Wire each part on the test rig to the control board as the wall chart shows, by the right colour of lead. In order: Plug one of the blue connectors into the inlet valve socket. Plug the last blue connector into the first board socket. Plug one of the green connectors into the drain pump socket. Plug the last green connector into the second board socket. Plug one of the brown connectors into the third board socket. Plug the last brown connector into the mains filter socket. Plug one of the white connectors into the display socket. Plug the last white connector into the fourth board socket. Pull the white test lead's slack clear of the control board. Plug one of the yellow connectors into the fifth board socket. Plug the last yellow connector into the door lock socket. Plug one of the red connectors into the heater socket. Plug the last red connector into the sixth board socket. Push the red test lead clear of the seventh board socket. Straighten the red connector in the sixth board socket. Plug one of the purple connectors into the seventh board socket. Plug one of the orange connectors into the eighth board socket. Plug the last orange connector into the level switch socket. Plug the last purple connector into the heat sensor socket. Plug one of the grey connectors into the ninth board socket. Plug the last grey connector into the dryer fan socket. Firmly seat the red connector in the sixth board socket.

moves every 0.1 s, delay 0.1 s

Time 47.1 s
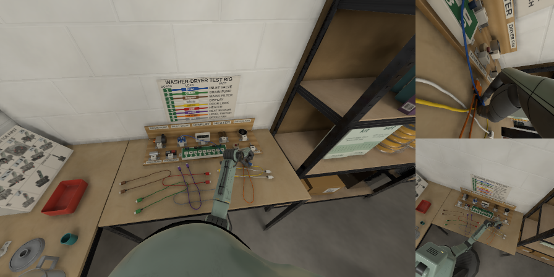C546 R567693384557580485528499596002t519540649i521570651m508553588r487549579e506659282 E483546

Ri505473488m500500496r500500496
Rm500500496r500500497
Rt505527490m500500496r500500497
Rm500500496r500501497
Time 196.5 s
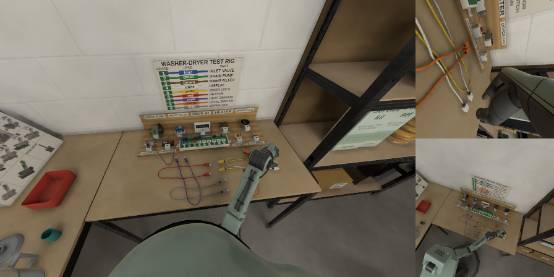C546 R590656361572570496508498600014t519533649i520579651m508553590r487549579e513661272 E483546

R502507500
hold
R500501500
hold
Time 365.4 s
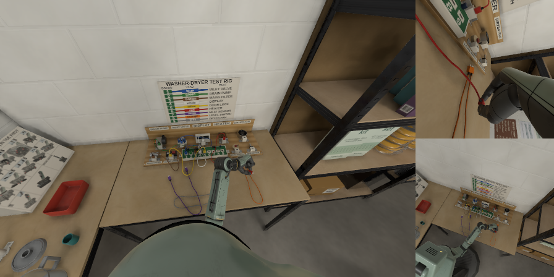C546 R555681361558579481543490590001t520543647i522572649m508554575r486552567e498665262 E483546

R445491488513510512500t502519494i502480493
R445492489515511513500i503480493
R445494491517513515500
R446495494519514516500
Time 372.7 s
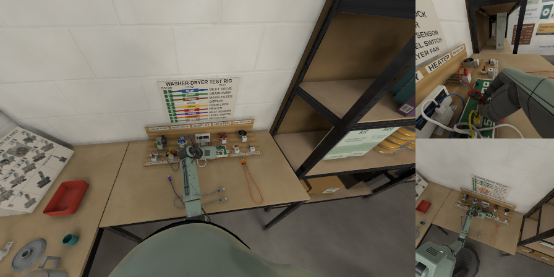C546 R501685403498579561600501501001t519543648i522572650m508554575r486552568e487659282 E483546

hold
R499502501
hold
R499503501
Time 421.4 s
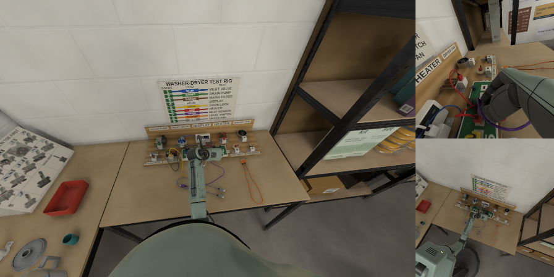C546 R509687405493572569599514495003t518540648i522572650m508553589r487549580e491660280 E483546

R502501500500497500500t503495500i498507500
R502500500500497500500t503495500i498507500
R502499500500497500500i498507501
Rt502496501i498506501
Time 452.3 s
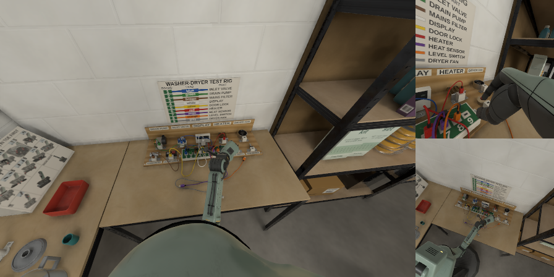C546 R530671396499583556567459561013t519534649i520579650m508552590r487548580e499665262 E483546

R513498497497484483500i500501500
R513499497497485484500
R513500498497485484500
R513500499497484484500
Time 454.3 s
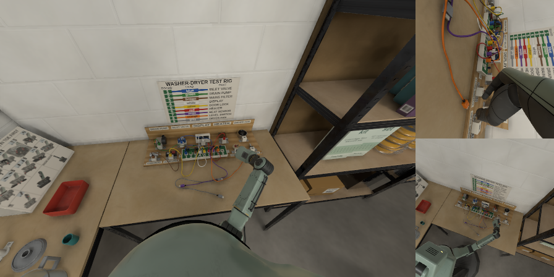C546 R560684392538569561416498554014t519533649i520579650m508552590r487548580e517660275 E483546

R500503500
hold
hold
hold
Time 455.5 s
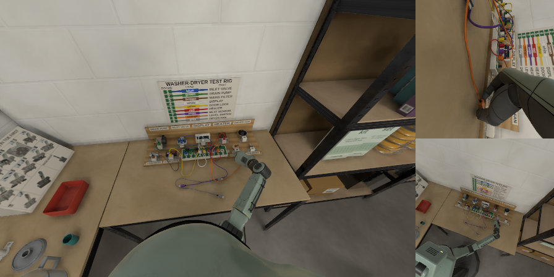C546 R561696394538569561416498554014t519533649i520579650m508552590r487548580e518659276 E483546

hold
Rt501502500i500498500
Rt502507499i501493499m500500499r500500499
Rt502514497i502486497m500500496r500500496
Rt502517495i502483495
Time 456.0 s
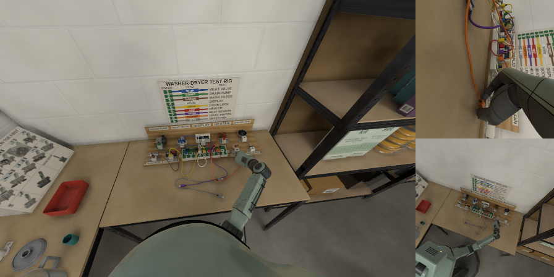C546 R561696394538569561416498554004t520539648i521573649m508552588r487548578e518659276 E483546

Rt501514496i502486496m500500496r500500496
Rt502520493i503480492m500500496r500500497
Rr500500497
Rt503520493i504479492m500500496r500500497
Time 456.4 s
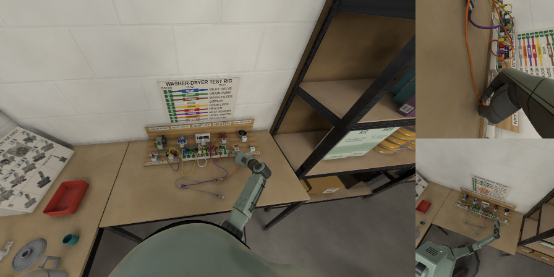C546 R561696394537569561416498554001t519542647i521571649m508552583r487549574e518659276 E483546

Rm500500496r500501497
Rr500501497
Rm500500497r500501497
R500500499m500501497
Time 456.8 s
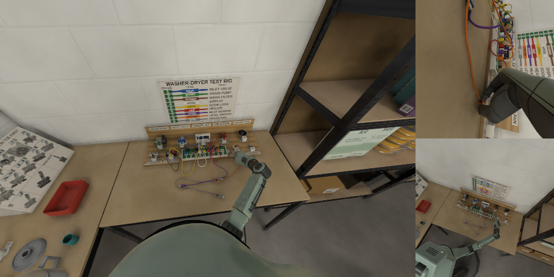C546 R561696394537569562416498554000t519542647i522571649m508553579r487550570e518659276 E483546

R500488497r500501498
R499475493500502501500
R498467484502509508500t503518494i502482493m500501499r500502499
R496467475504517517500t503515495i502484494
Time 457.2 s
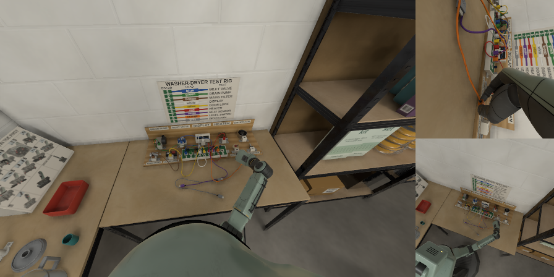C546 R560687390537571560419493559001t519542647i522571649m508554576r487551568e516661272 E483546

R495474473505522523500t503518494i502482493
R495482476506524525500t503520493i503479492
R497489482507526526500
R497493486507526526500
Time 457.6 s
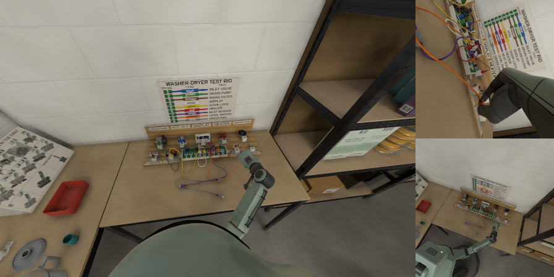C546 R558678379530579554453463580002t520542647i522571649m508554576r487552567e508665261 E483546

R497495490506524524500
R497496493506522522500
R498497495506521521500
R498498498505519519500
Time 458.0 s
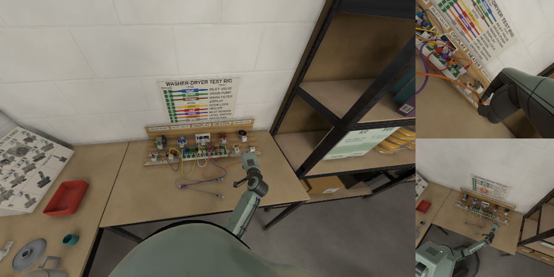C546 R557677376519583552499447585002t520542647i522571649m508554576r487552567e502667253 E483546

R498498500504518518500
R498499502504517517500
R499499503504517516500
R499499504504517516500
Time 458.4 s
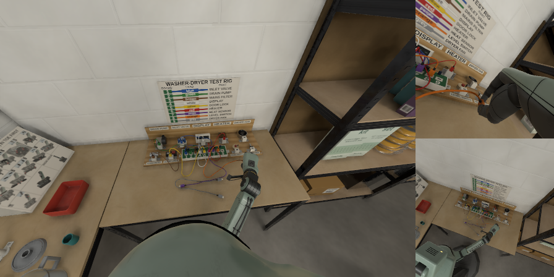C546 R556676376511584553535447577002t519542647i522571649m508554576r487552567e499667251 E483546

R498499505504516516500
R498499507504516515500
R499499508504516515500
R499500509504516516500
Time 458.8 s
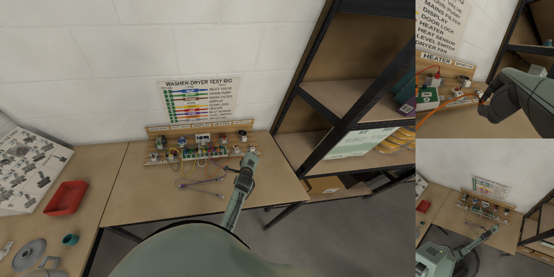C546 R555676379504582557564454561002t519542647i522571649m508554576r487552567e499667252 E483546

R498500511504516517500
R498500512504517517500
R498501514504518518500
R498502518505519519500
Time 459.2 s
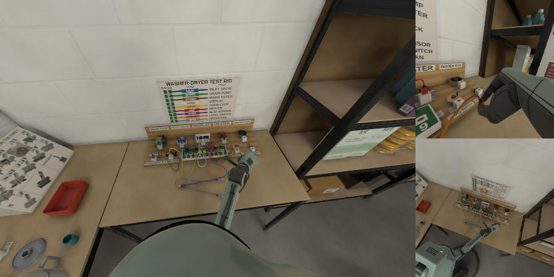C546 R554676385498579562588472539002t519542647i522571649m508554576r487552567e501666258 E483546

R497502521505520520500
R497504522504519520500
R497506524504517518500
R497508521503512512500
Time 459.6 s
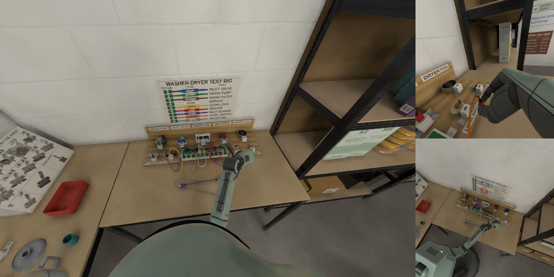C546 R553678395494573569599498511002t519542647i522571649m508554576r487552567e503663270 E483546

R498508515
R499505507t504520493i503480492
R499501502t504512497i502488496m500500499
Rt503507499i501493498
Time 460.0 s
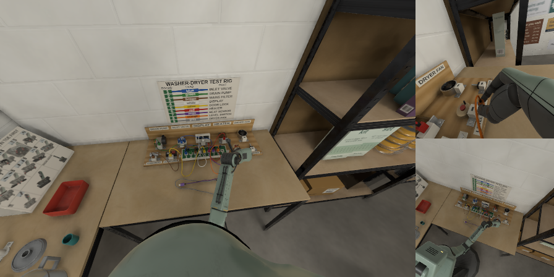C546 R552680399494572570600502507002t520542647i522571649m508554576r487552567e503662274 E483546

hold
Rt502508498
Rt502510497i501491497
hold
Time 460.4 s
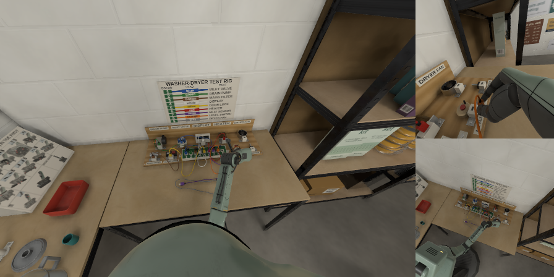C546 R552680399494572569600502507003t521541648i522571649m508554575r487552567e503662274 E483546

hold
R500500506
R500500512
R499500516
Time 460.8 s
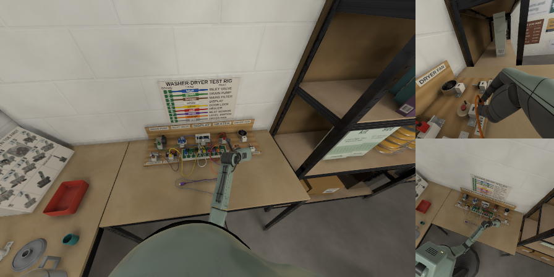C546 R552680402494572569600502507003t521541648i521571649m508554575r487552567e504662276 E483546

R499502516500499500500
R499503513
R500504509500499500500
R500505505t500510497m500500501
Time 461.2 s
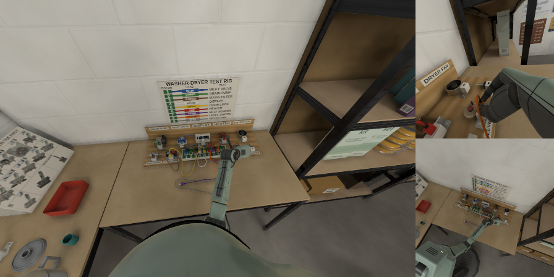C546 R551681408493572569600502508003t521541648i521571649m508554575r487552567e504660281 E483546

R500505502
R500504501t501510497
R500504500
R500505500
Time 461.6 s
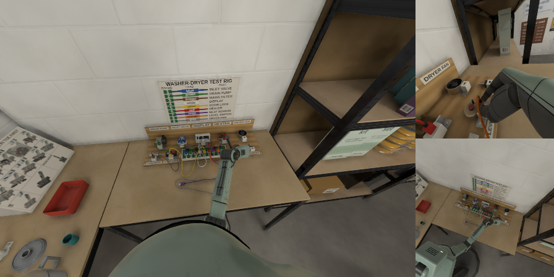C546 R551683408493572569600502509003t520541648i521571649m508554576r487552567e505660281 E483546

R500505500
R500505500t501511497i502489497
R500506500t501513496i502487496
Rt501516495i502484495
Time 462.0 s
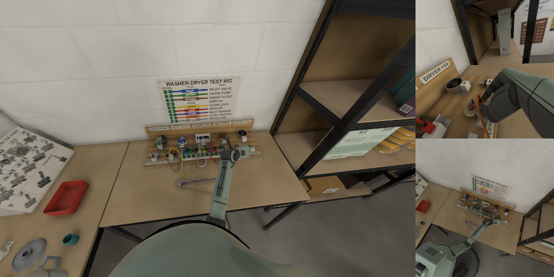C546 R552684409493571570600502509002t521541648i522571649m508554576r487552567e505660281 E483546

Rt501519494i502482494
Rt502521493i504480493
Rt502523491i504478491
hold
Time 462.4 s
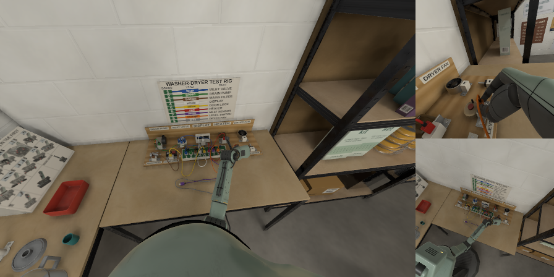C546 R552684409493571570600502509002t521542648i522570650m508554576r487552567e505660281 E483546

hold
R499504501498499498500
R499504501497497496500
R499505501
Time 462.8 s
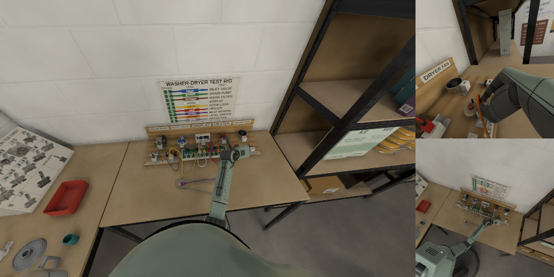C546 R551684409494573568599499511002t521542648i522570649m508554576r487552567e504660281 E483546

R499507501
R499509501499500500500
R500511501
R500512501
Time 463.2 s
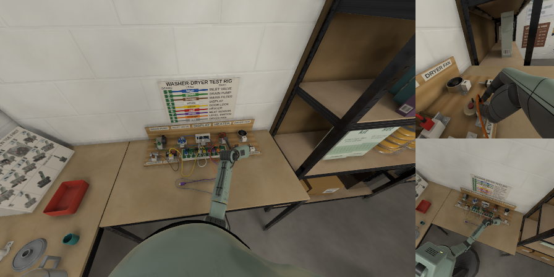C545 R552685409494573568599498511002t521542648i522570649m508554576r487552567e504660281 E483546

R499513501
R499514501
R499511501
R499511501
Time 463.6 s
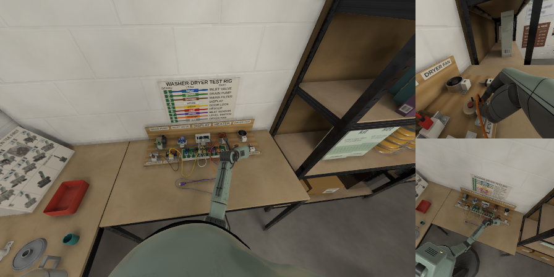C545 R551686409494573569599498511002t522542648i522570649m508554576r487552567e504660281 E483546

Rt500523492
R499507501
R500503500
R500500500
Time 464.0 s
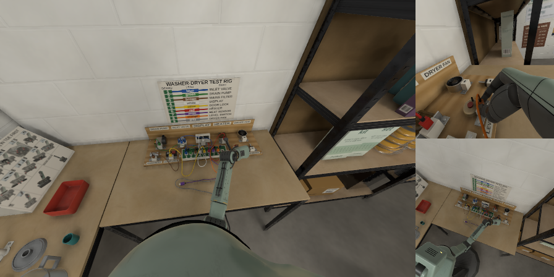C546 R551686409494573568599498511002t521542648i522570649m508554576r487552567e504660281 E483546

R499499500
R499499500
Rt500516495i503484495m500500499
Rt500518494i503482494
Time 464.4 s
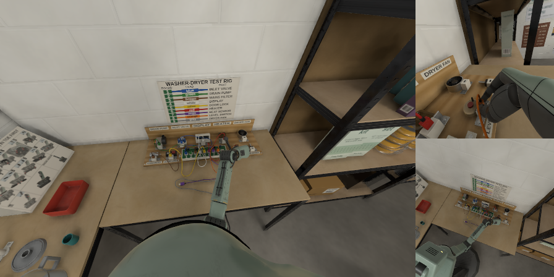C546 R551686408494574567599498511002t520542648i522571650m508554576r487552567e504660281 E483546

Rt500520493i503480492
Rt501522491i504477490
Rt500516495i503483494
Rt500509498i502490497r499500499
R500502500t500511497i502488496
R500505500t500510497i501490497
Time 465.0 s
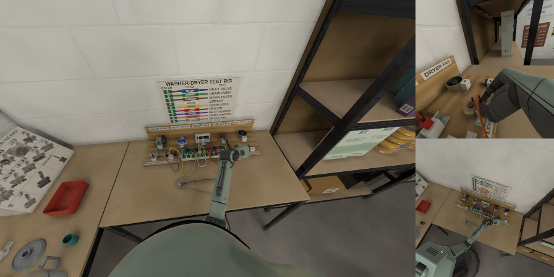C546 R551686409494574567599498511002t520541648i522571650m508554575r486552567e504660281 E483546

Rt500504499i500496499r501500501
Rt499500500i499500500r501500501
Ri500501500
Rt500499500
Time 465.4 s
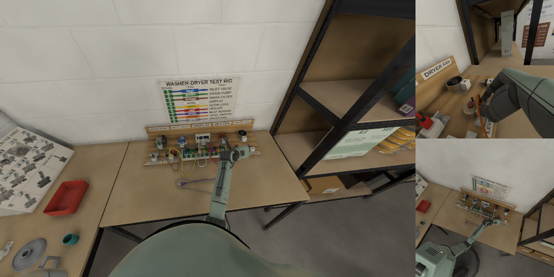C546 R551686409494573568599498511004t520540649i521573650m508554575r487552567e504660281 E483546

R500501499i500501500
R500500499t500498499i500501499
Ri500501499
hold
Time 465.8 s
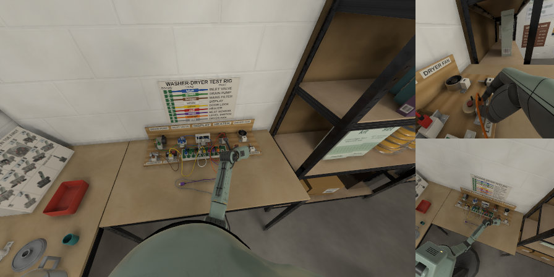C546 R551687408494574567599498511006t520539648i521574650m508554575r487552568e504660280 E483546

hold
Rt500499501i500501501m500500502r500498505
R500498500m500498508r500497508
Rt500499501m500496508r500497508
R500498500m500499508r500499506
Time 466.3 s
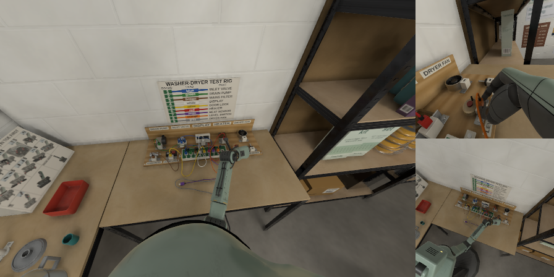C546 R551686408494574567599498511008t520537649i521576650m508552580r487549574e504660281 E483546

Rm500501505r500500504
Rm500502504
Ri499500500m500500503
R500498499m500500503r500500501
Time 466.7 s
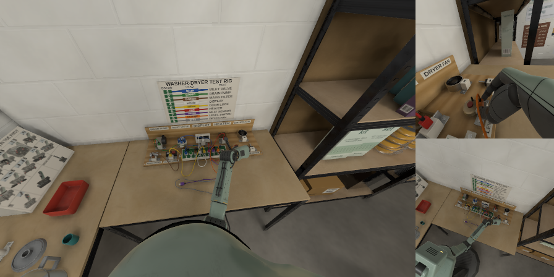C546 R551686408494574567599498511008t519537649i521576650m508553587r487549579e504660281 E483546

R500489493
R501478486
R502465480
R502455478
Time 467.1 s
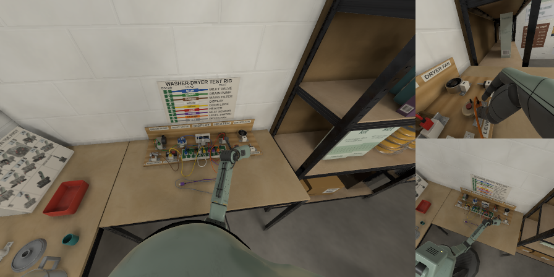C546 R551679404494574567599498511008t519537649i521576650m508552589r487549580e504661277 E483546

R498450487503499499500
R491450500505496498500t500499500i500501500
R477457510502489497500t500496500i500504500
R463468513498482497500
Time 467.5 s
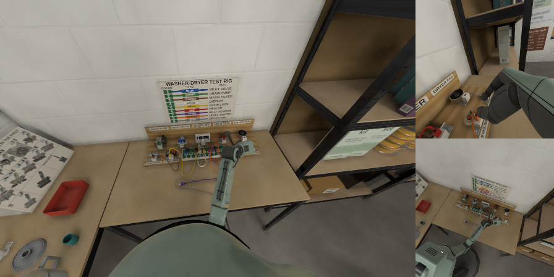C546 R549658401492571570599495516009t519536649i521576650m508552589r487549580e504660279 E483546

R453483508494476496500
R448496500492472495500
R447505493491471495500
R448510488491470495500
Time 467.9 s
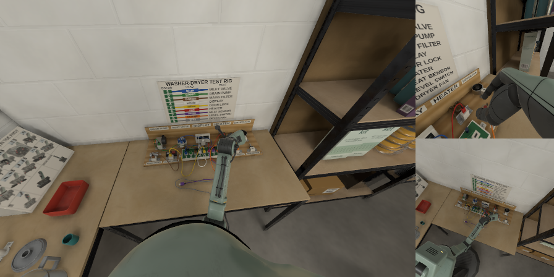C546 R527652402474578557586492550014t519533649i521579650m508553589r487549580e503660280 E483546

R448512484492470495500
R449512480494470495500
R451511476495469494500
R453512473496469494500
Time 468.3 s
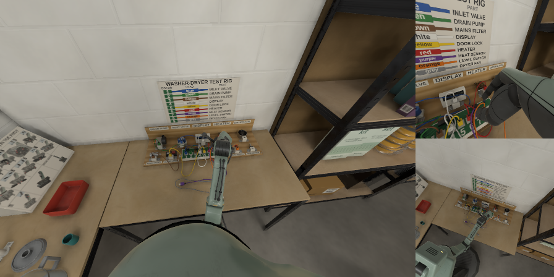C546 R504657393462586533555492583014t519533649i521580650m508553589r487549580e501662276 E483546

R455512470497469495500
R457514466498470496500
R461516463498472497500
R464518460498474497500
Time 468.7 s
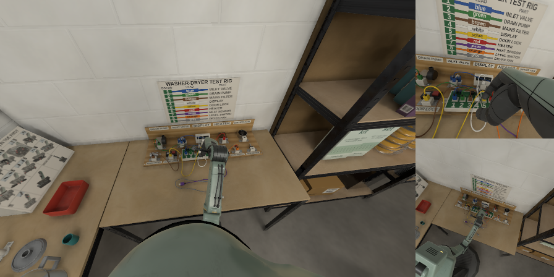C546 R485663378459591512513492599014t519533649i521580650m508553589r487549580e499664269 E483546

R469520458498478499500
R473524457497482500500
R480530460495488501500
R487534466494494501500
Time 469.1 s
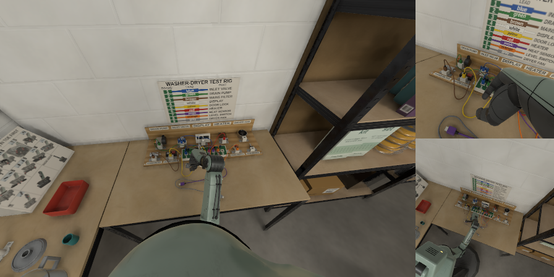C546 R472673360461592497482495598014t519533649i521580650m508553589r487549580e496666256 E483546

R493532479
R497526492
R499519498
R500513500
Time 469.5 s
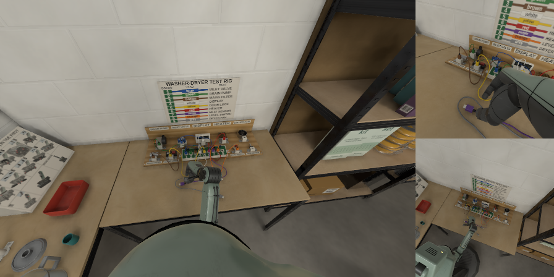C546 R469685352460591492479500598014t519533649i521580650m508553589r487549580e495667248 E483546

R501506500
hold
hold
hold
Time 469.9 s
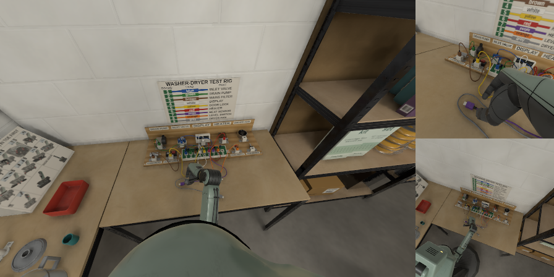C546 R469688352460591492479500598014t519533649i521580650m508553589r487549580e495667247 E483546

hold
R491505498
R483509496
R482513495
R486515496500501500500
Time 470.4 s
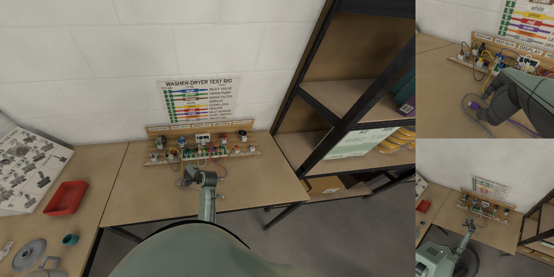C546 R464691350460591492479500598014t519533649i521580650m508553589r487549580e495667245 E483546

R492514498
R496510499
R499505500
hold
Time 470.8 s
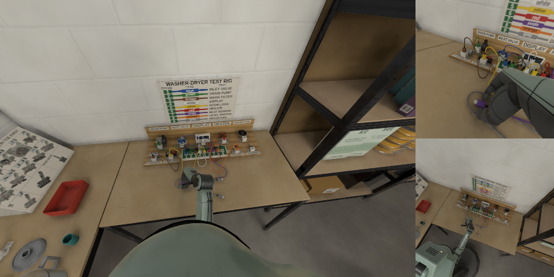C546 R461695350460591492480500598014t520533649i521580650m508553589r487549580e495667243 E483546

hold
Rt500502500i500498500
Rt500505499i500495499m500500499r500500499
Rt501509498i501492498m500500496r500500496
Rt501511498i501491498
